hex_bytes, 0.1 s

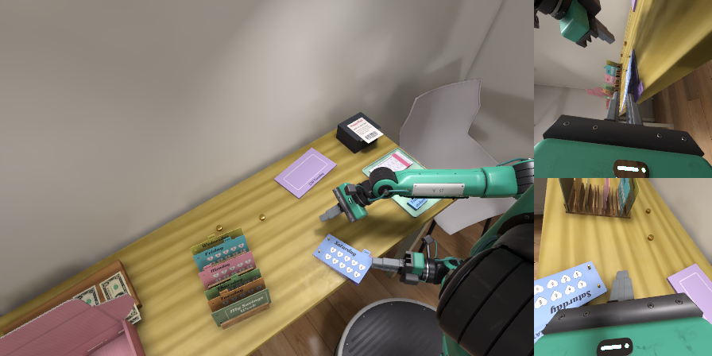R 122 909 528, -76 64 -14, -40 -29 87, 0. L 261 951 393, -97 8 21, 8 100 -4, 12. Base. Camera 983, -5 80 60, 100 6 0

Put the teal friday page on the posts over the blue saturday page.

800800800800800800FFF79A7587E98087E87D6E45800800800
